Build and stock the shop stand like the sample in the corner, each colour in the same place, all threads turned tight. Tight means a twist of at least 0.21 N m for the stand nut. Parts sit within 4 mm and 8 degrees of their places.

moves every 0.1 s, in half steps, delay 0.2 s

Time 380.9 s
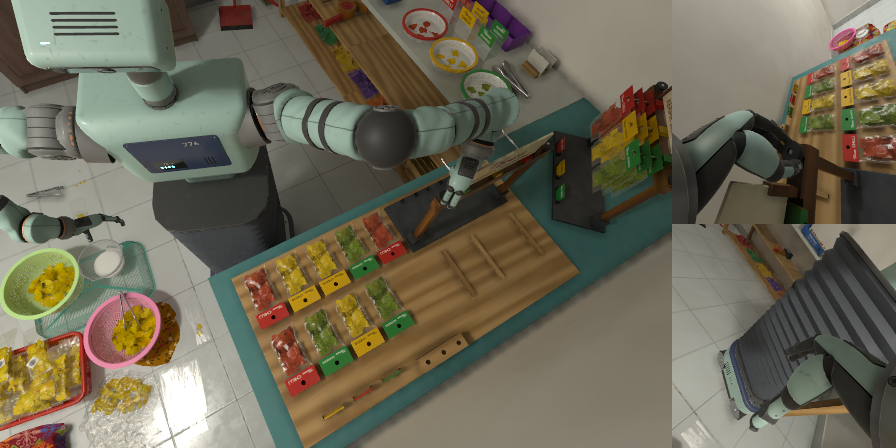C566 R327751351500600499576501565080t513490603i518589604m503590605e285642351 L571666345500600500550500587021t514477604i518441606m503445604e525600333

L500498504498456499500t500501500i500498500m500498500
L500498504501412498500t500502500i499498500m500497500
L498496503500396500500t500502500i499497500m500497500
L498496503500392500500t500502500m500497500
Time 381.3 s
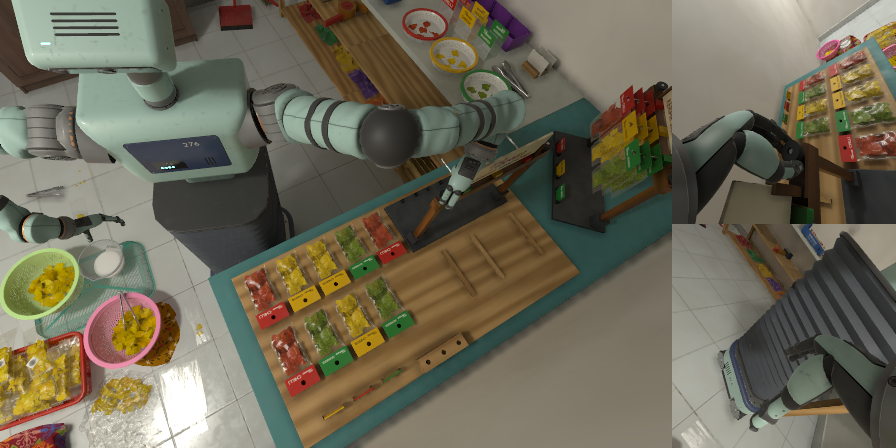C566 R327751351500600499576501565080t513490603i518589604m503590605e285642351 L571666346500600500521500598025t513479604i518439606m503443605e522599331

L498498503500392500500t501502500i500499500
L498498503500394500500t500501500
L498496503502394501500t500501500m500499500e424526439
L498498503502402501500t499497500i500504500m500502501
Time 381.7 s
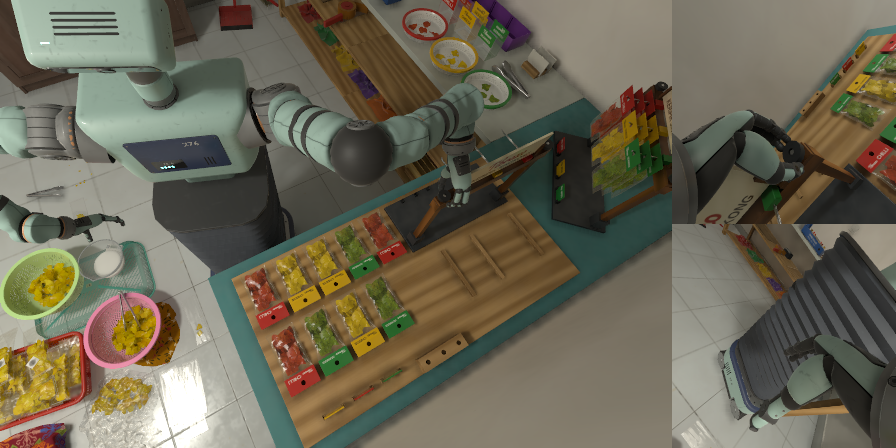C566 R326751351500600499576501565080t513490603i518589604m503590605e285642351 L571666346500600499442500582030t513481604i518437606m503440605e510600321

L498498503501440498500t499495500i500506500m500504501
L501498503501486498500i500506500
L503498502500536500500t500499500i500501500m501500500
L505500503499576502500t501495499i500504499m500500499
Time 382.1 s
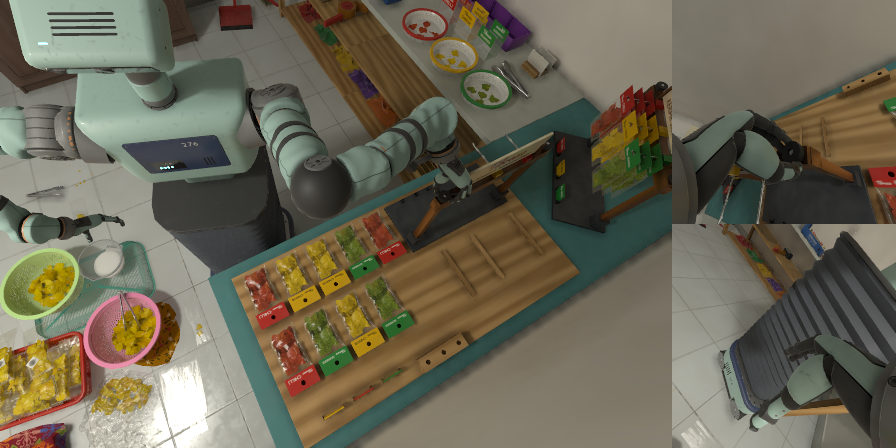C566 R326751350500600499576501565080t513490603i518589604m503590605e285642351 L570665346500600500414500551024t512479605i518441606m503443606e500605313

L505500503499594502500t501490498i500507498m500502499
L503498502500596500500t500487496i500509497m500503498
L503498499498596499500m500503499
L501498498498592499500t500487496i499510497m500504499
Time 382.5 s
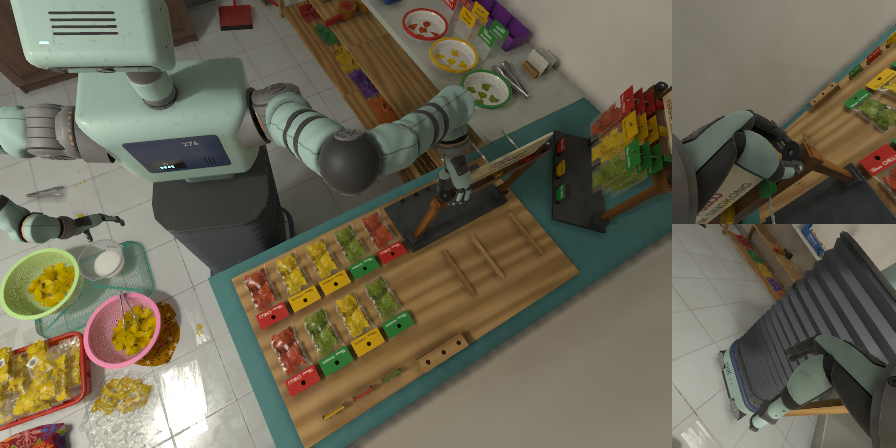C566 R326751351500600499576501565080t513490603i518589604m503590605e285642351 L571666346500600500457499590022t513478604i518442605m503444605e513599323

L500498500500568500500
L501496503500540500500
L499496502499522502500m500502500
L499498502499514502500
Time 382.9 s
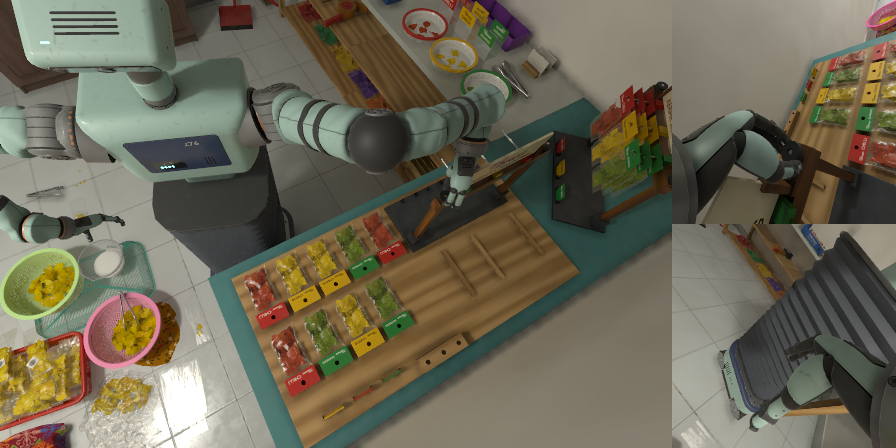C566 R327751351500600499576501565080t513490603i518589604m503590605e285642351 L571666345500600500510500599021t513477604i517442605m503445604e521599330

L501498503498508499500
hold
L499496502500500500500
hold
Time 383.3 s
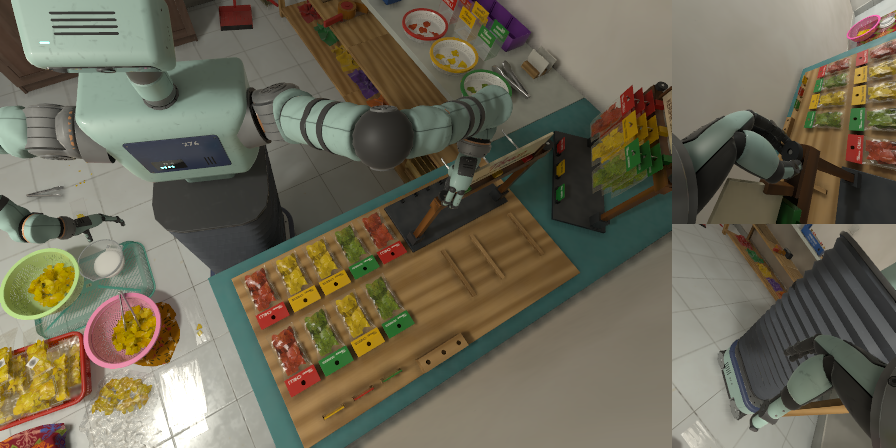C566 R326751351500600499576501565080t513490603i518589604m503590605e285642351 L571666345500600500515500599021t513477604i517442605m503445605e522599331

Lt500491498i500508499
L498498503t500497500i500503500m500501500
L498498503500492500500t500501500i500499500m500499500
L498498503500454500500t500501500m500498500
L500498504500412500500t500501500i500498500m500497500
L498496503500396500500t500502500i500497500m500497500
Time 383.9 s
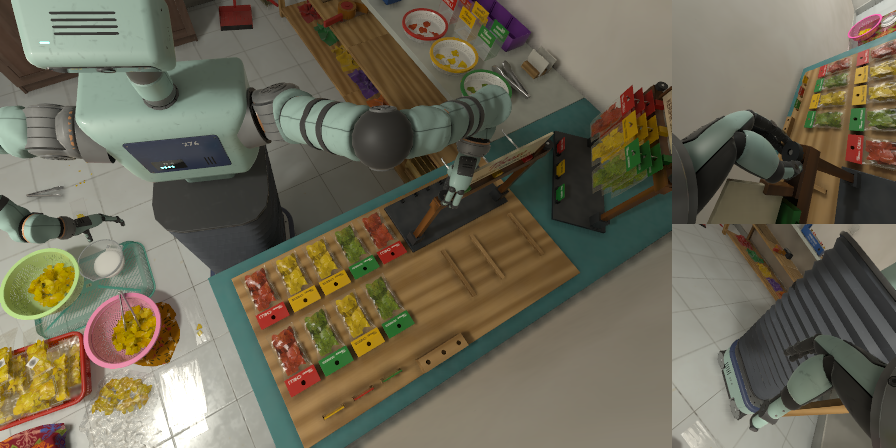C566 R327751351500600499576501565080t513490603i518589604m503590605e285642351 L571666346500600500508500600024t513479604i517441605m503444605e520598329

L496496503500394500500
L496496503502392501500t501502500
L498498503502400501500t500497500i500503500m500503500
L500498504501440498500t500495500i500505500m500504500
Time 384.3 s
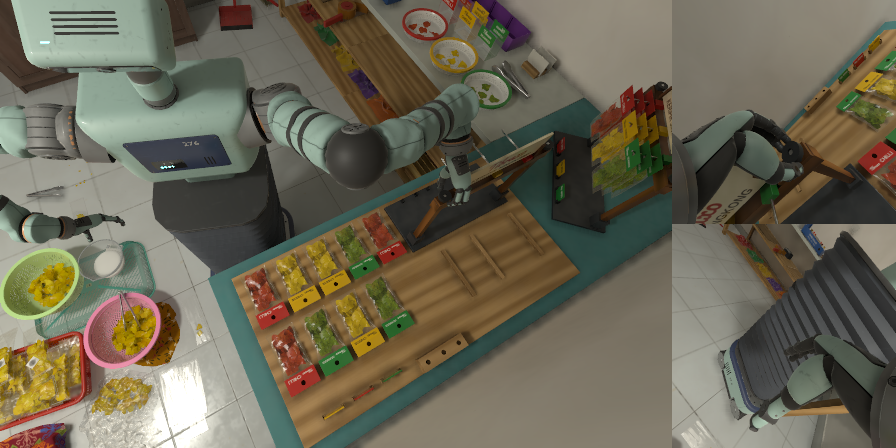C566 R326751351500600499576501565080t513490603i518589604m503590605e285642351 L571666346499600500434500575029t512481604i517438605m503441605e506602317

L503498504501486498500i500505500
L504498505500542500500t500499500i500501500m501500500
L503500502499588502500t501495498i500503499m501501499e565456555
L505500503499606502500t501490497i500506498m500503499
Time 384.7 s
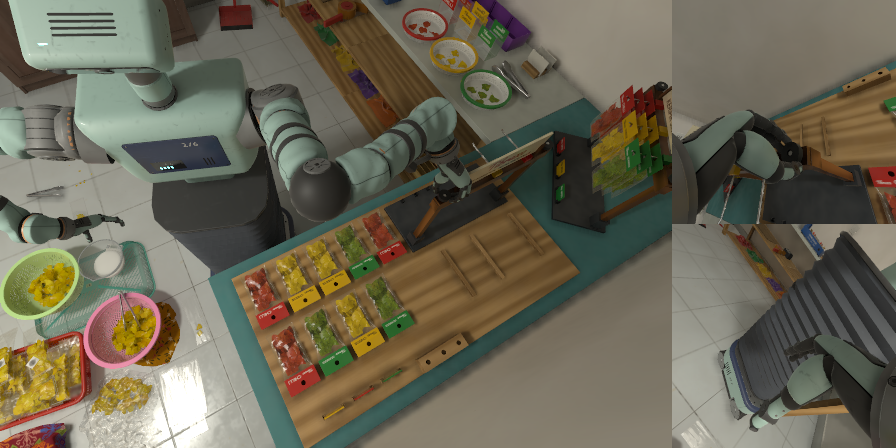C566 R326751350500600499576501565080t513490603i518589604m503590605e285642351 L570665346500600500414500551024t512479605i517441606m503443605e503604315

L503498502498610499500t501487497i500509498m500504499
L503498499498610499500t500488497
L501498498500608500500t500488497
L500498500500606500500i500509498m500503499
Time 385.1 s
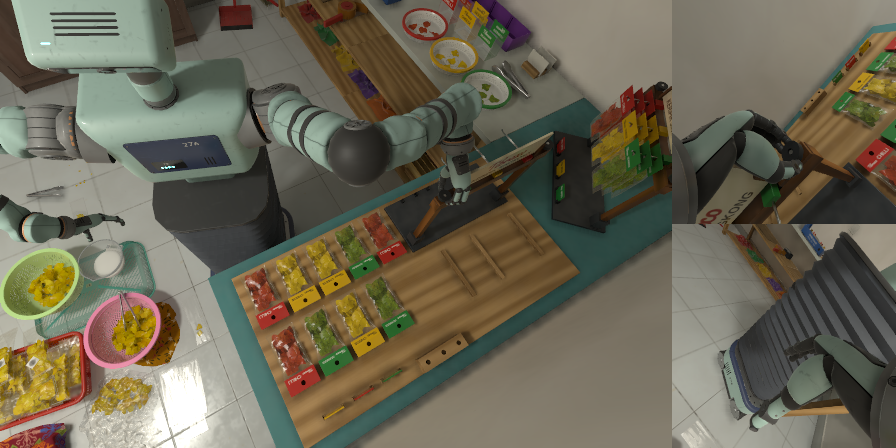C566 R327751351500600499576501565080t513490603i518589604m503590605e285642351 L571666346500600500477500597021t514477604i518441605m503445605e518598328

L500498500499600502500t500491498i500507498
L500498500499560502500t500497500i500502500m500501500
L499498502500510500500t500501500i500499500m500499500
L498498503500456500500t500501500i500499500m500498500
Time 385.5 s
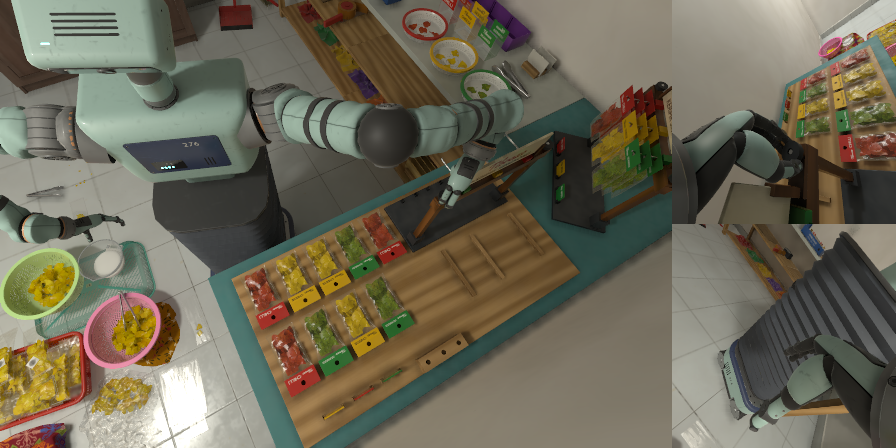C566 R327751351500600499576501565080t513490603i518589604m503590605e285642351 L571666345499600500550500586021t514477604i518442605m503445605e525600334

L498498503500414500500t500502500i500498500m500497500
L498496503500396500500t500502500i500497500m500497500
L500496504501392498500t500502500m500497500
L498498503501392498500
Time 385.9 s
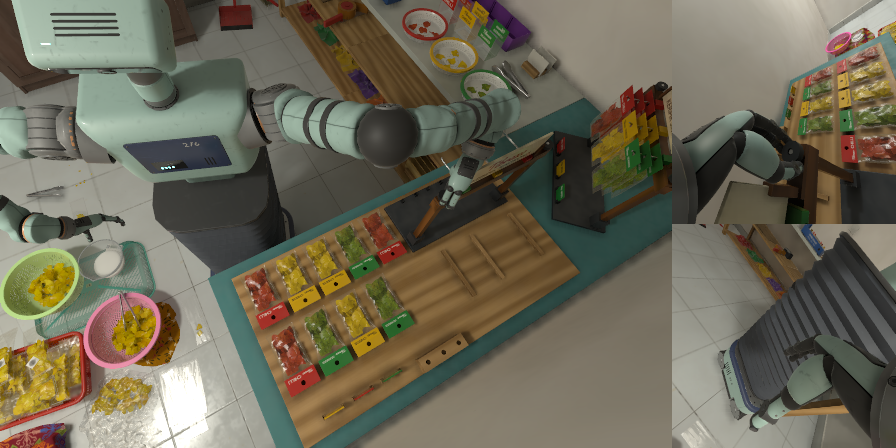C566 R327751351500600499576501565080t513490603i518589604m503590605e285642351 L571666346499600500512500599026t513480604i518439605m503443605e520598330

L498498503500392500500t500502500i500501500m500498500
L498496503500394500500m500498500
L498498503500402500500t500497500i500503500m500502500
L498498503500440500500t500495500i500505500m500504500
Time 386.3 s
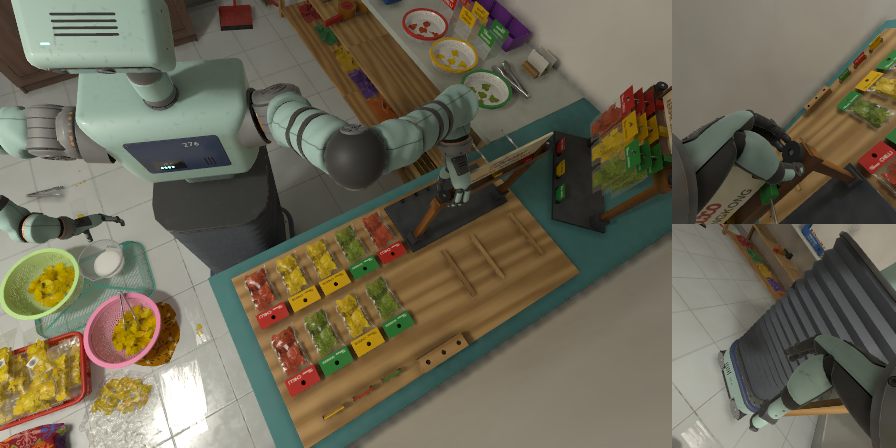C566 R326751351500600499576501565080t513490603i518589604m503590605e285642351 L571666346500600500427500568030t513482604i518438605m503440605e506602317

L501498503500486500500i500505500
L505498503500542500500t499500500i500501500m500499500
L505500503500588500500t500496499i500503499m501500500
L505500503500606500500t500490497i499506498m500501499
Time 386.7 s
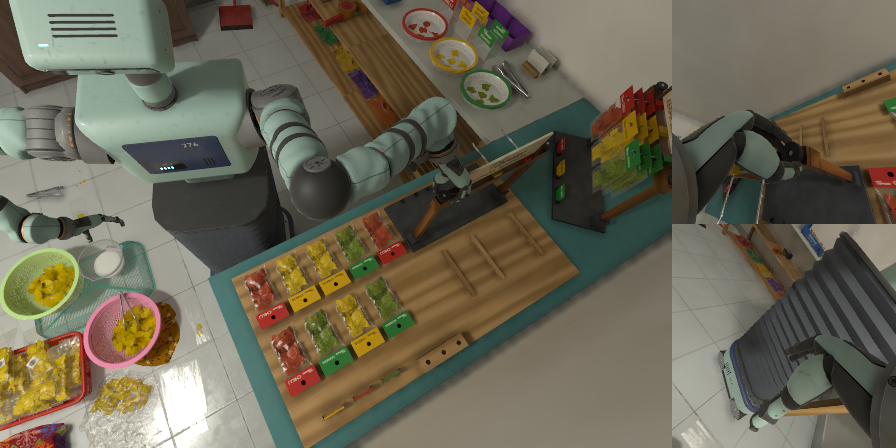C566 R326751350500600499576501565080t513490603i518589604m503590605e285642351 L570665346500600500414500551024t513479605i518441606m503443605e503604315

L503498502500610500500t501486497i499509498m500504499
L503498499500610500500m500503499
L501498498499610502500t500488497i500510498m500503500
L501498498497610501500
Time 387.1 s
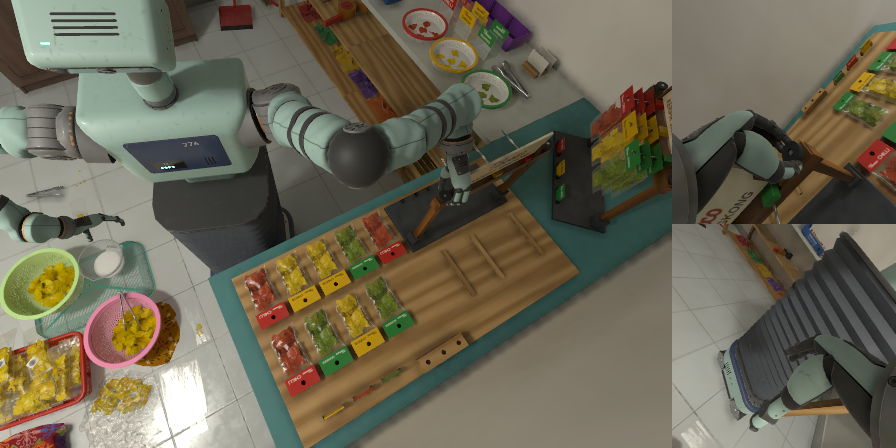C566 R327751351500600499576501565080t513490603i518589604m503590605e285642351 L571666346500600500476500597023t514477604i517441605m503443604e518599327

L500498500498600499500t500491497i500508498
L499498502500560500500t500497499i500503499m500500499
L499498502500512500500t500501500i499499500m500499499
L501498503500456500500t500501500i499498500m500498500
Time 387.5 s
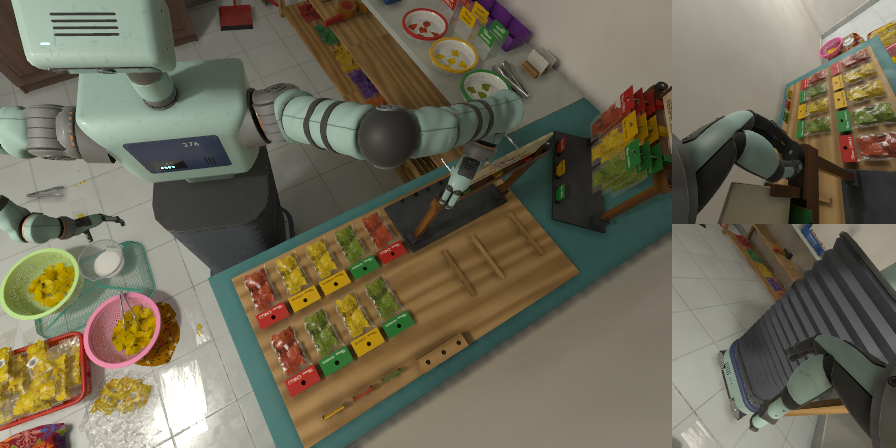C566 R327751351500600499576501565080t513490603i518589604m503590605e285642351 L571666345500600500552500585023t513478604i518441605m503444605e525601333

L500498504500412500500t500502500i500498500m500497500
L498496503500396500500t500502500i500497500m500497500
L498496503500392500500t500502500i500498500
L498498503500392500500i500499500e441500453
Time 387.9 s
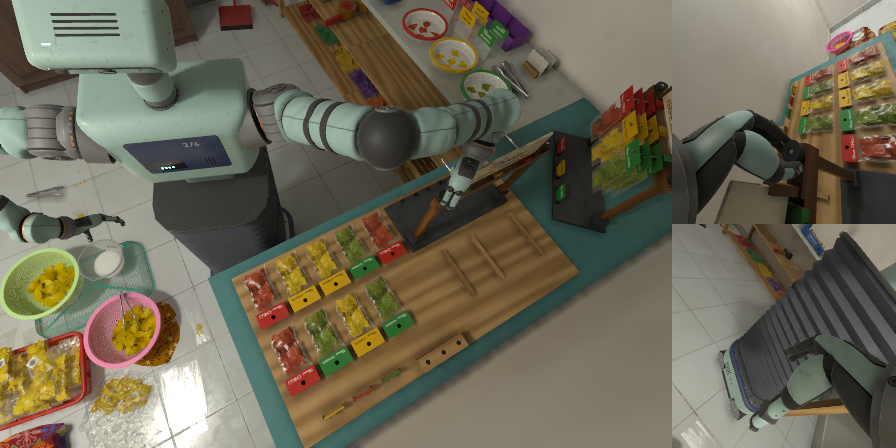C566 R327751351500600499576501565080t513490603i518589604m503590605e285642351 L571666346500600500501500600028t513480604i517438605m503441604e520599329

L498498503500394500500t501502500
L498496503500394500500i500501500
L498498503503402499500t500498500i500503500m500501501
L498498503501440498500t499496500i500505500m500503501
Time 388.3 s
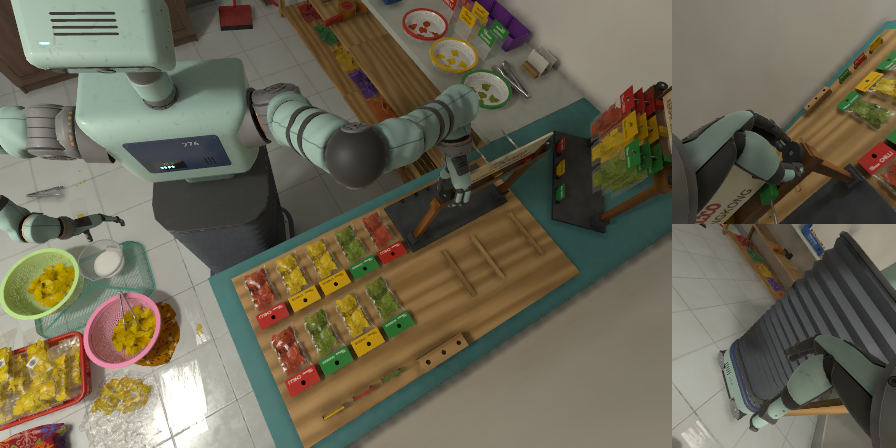C566 R326751351500600499576501565080t513490603i518589604m503590605e285642351 L571666346499600499434500575030t513482604i517437605m503440604e506602318

L501498503500486500500i501505500
L503498502500542500500t499496500i501505500m500504500
L505500503500588500500t500498500i500502500m500501500
L505500503500606500500t500493498i500505498m500501499
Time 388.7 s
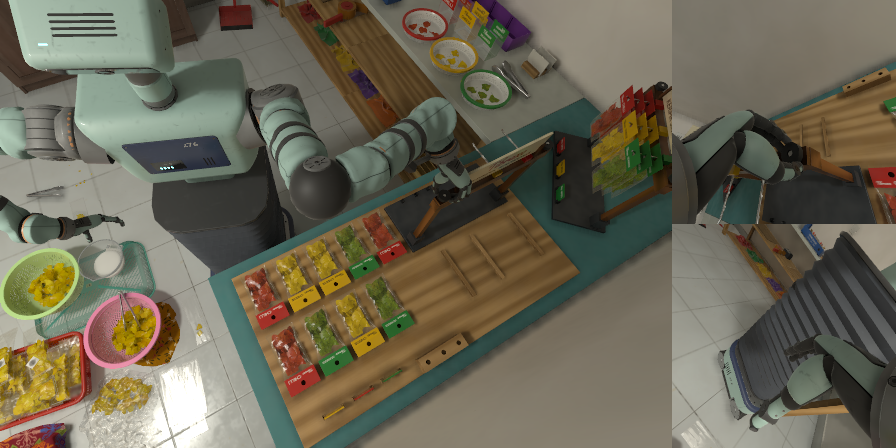C566 R326751350500600499576501565080t513490603i518589604m503590605e285642351 L570666346500600500414500551025t513479604i518441606m503442605e503604315

L503498502500610500500t501488497i499508498m500502499
L503498499499610502500t500487497m500503499
L503498499499610502500t500487497i499510498m500504499
L500498500498610499500
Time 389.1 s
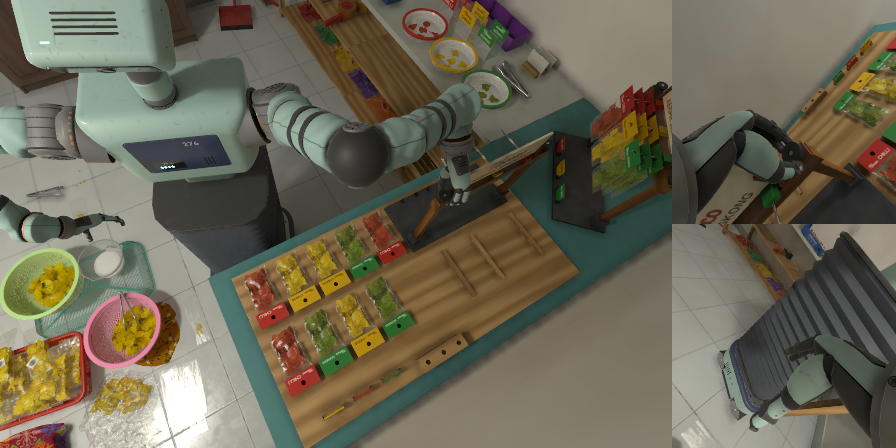C566 R326751351500600499576501565080t513490603i518589604m503590605e285642351 L571666346500600500476500597023t514478604i518442605m503444605e518599328

L500498500498600499500t500491498i500508498m500503499
L502498501500560500500t500497500i500502500m500501500
L501498503500512500500t500501500i500499500m500499500
L498498503500456500500t500501500i500498500m500498500
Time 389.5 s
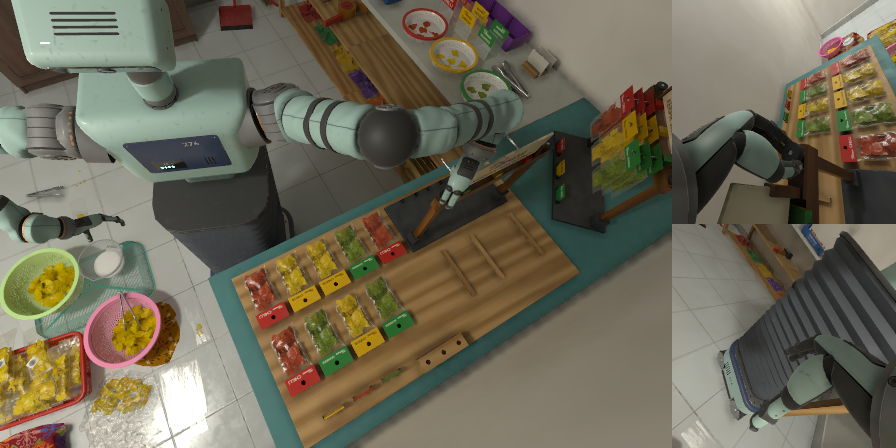C566 R327751351500600499576501565080t513490603i518589604m503590605e285642351 L571666345500600500550500587022t514478604i517442606m503444605e525600333

L500498504500412500500t500502500i500498500m500497500
L500498504500396500500t500502500i500497500m500497500
L498498503500392500500t500502500i500498500m500497500
L496496503500392500500
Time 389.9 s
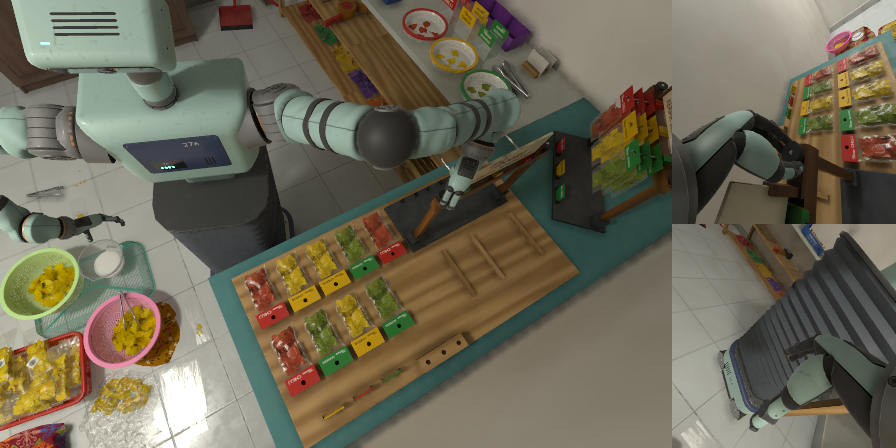C566 R327751351500600499576501565080t513490603i518589604m503590605e285642351 L571666346500600500511500599027t514480605i517439606m503442605e520599329

L498496503500394500500
L498498503500394500500t500501500m500499500
L498498503500402500500t499497500i500504500m501502501
L498498503501438498500t499495500i500506500m501504501
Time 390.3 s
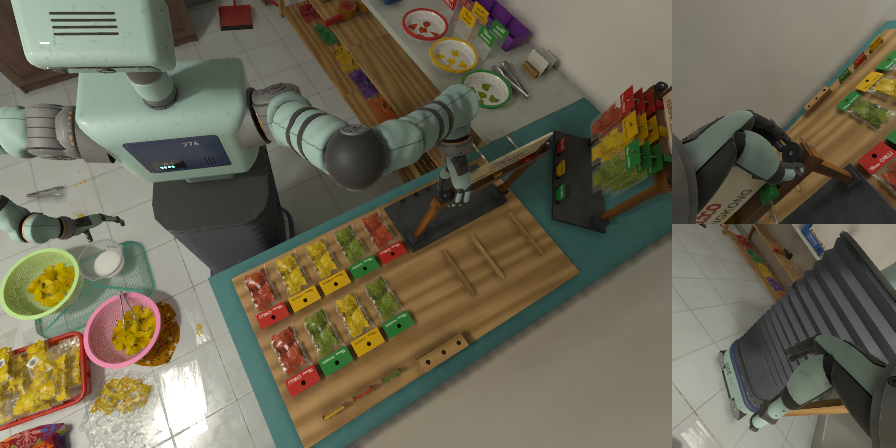C566 R326751351500600499576501565080t513490603i518589604m503590605e285642351 L571666346499600500427500568030t513482605i517438606m503440605e506602317

L501498503501486498500i500506500
L503498502502538501500t500499499i500502499m500500499e527476525
L505500503501576503500t501494498i500505498m500501498
L505500503499592502500t501488497i500508498m500502499
